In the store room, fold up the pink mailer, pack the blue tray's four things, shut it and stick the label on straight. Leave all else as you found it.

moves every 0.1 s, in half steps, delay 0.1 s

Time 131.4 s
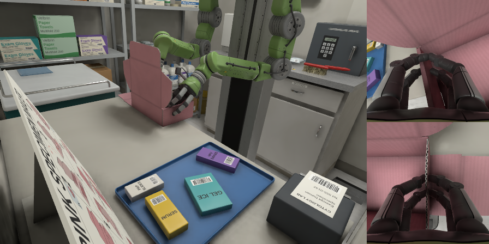C528 R462595482474591469433505574000t519493646i518506645m482507645r482494646e524550562 L492587437439558446462538584000t518505644i518496640m482490647r482512644e604555491

Rt500523487i499468479m499466477r499533478 Lt500500499i500495503m500511496r500498500
Ri499468479m499466477r499533478 Lt500504501i500489505m500505498r500504501
Ri499468479m499466477r499533478
Ri499468480m499466477r499533478
Ri499468480m499466477r499533478 Lt500492496i500501499m500519491r500490496
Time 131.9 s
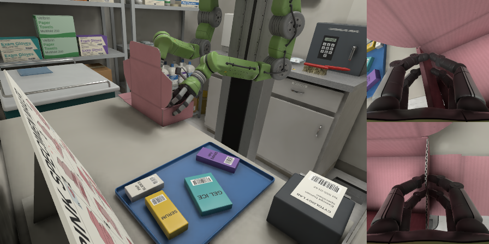C528 R462594482474591469433505574000t519493646i518506645m482507645r482494646e524550562 L492587437439558446462539584000t518509645i518495642m482488647r482514645e604555491

R502500500i499468480m499466477r499533478 Lt500482491i500515492m500531483r500476489
Ri499468479m499466476r499533477 Lt500478488i500521487m500538476r500471484
Ri499468479m499466477r499533478 Lt500486492i500513493m500530483r500479490
Ri499468479m499466477r499533478 Lt500493497i500504499m500520490r500489496
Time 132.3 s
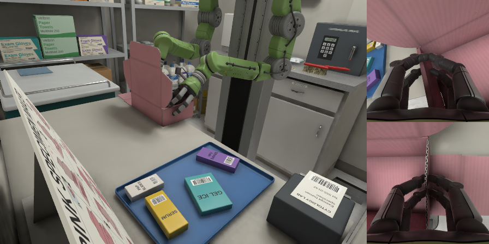C528 R462595482474591469433505574000t519493646i518505645m482507645r482494646e524550562 L492587437439558446462539584000t518505644i518496640m482490647r482512644e604555491

Ri499468479m499466477r499533478 Lt500501500i500494503m500511496r500498500
Ri499468479m499466477r499533478 Lt500504501i500489505m500505498r500504501
Ri499468479m499466477r499533478 Lt500504501
Ri499468479m499466477r499533478 Li500489504
Ri499468479m499466477r499533478 Lt500491496i500502499m500520491r500489496
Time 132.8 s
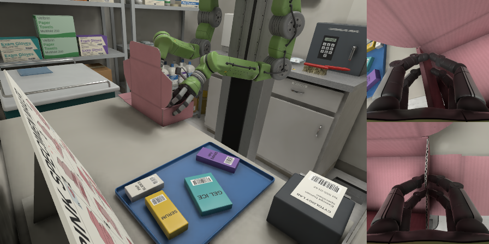C528 R462594482474591469433505574000t519493646i518505645m482507645r482494646e524550562 L492587437440558446462539584000t518510645i518495641m482488647r482514645e604555491

Ri499468479m499466477r499533478 Lt500481490i500515491m500532481r500475488
Ri499468479m499466477r499533478 Lt500478487i500521487m500538476r500471484
Ri499468479m499466477r499532478 Lt500487493i500512494m500529484r500480491
Ri499468479m499466477r499532478 Lt500494497i500503500m500519491r500490496
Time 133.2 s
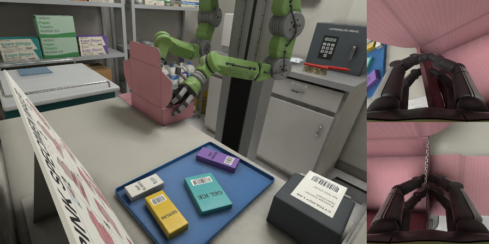C528 R462595482474591469433505574000t519493646i518505645m482507645r482494646e524550562 L492587437439558446462539584000t518505643i518496640m482490646r482512644e604555491

Ri499468479m499466477r499532478 Lt500501501i500493504m500510496r500499500
Ri499468479m499466477r499533478 Lt500505501i500488505m500505498r500504501
Ri499468479m499466477r499533478 Lt500504501
Ri499468479m499466477r499532478 Li500489504
Ri499468479m499466477r499532478 Lt500492497i500501500m500519492r500490497
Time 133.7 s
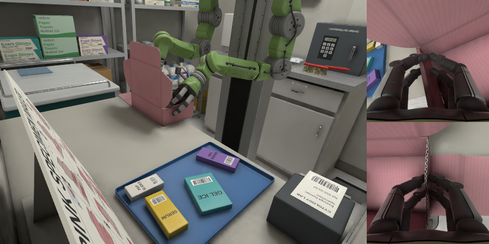C528 R462594482474591469433505574000t519493646i518505645m482507645r482494646e524550562 L492587437439558446462539584000t518510645i518494641m482488647r482514645e604555491

Ri499468479m499466477r499532478 Lt500482491i500514492m500531483r500476489
Ri499468479m499466477r499532478 Lt500478487i500521487m500538476r500471484
Ri499468479m499466477r499532478 Lt500486493i500514493m500530483r500480490
Ri499468479m499466477r499532478 Lt500493497i500504499m500520490r500489495
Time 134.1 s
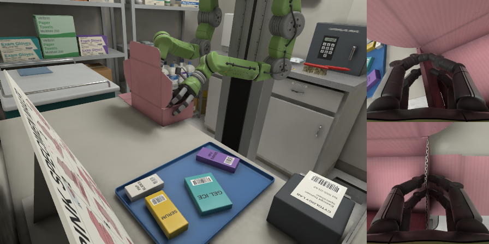C528 R462595482474591469433505574000t519493646i518505645m482507645r482494646e524550562 L492587437439558446462539584000t518505643i518496640m482490647r482512644e604555491

Ri499468479m499466477r499532478 Lt500501500i500494503m500511495r500498499
Ri499468479m499466477r499532478 Lt500504501i500489505m500505498r500504501
Ri499468479m499466477r499532478
Ri499468479m499466477r499532478
Ri499468479m499466477r499532478 Lt500492497i500501500m500518492r500490497
